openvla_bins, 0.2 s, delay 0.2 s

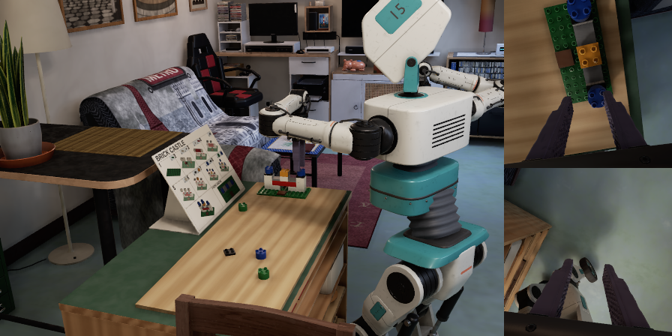R 646 -126 2116, 5 94 33, 100 -5 -1, 44. L 178 -9 2052, 4 94 33, 39 -32 86, 44. Base. Camera 803, -4 -94 -33

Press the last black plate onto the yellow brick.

128 128 128 128 128 128 87 108 141 94 126 114 124 88 128 128 128
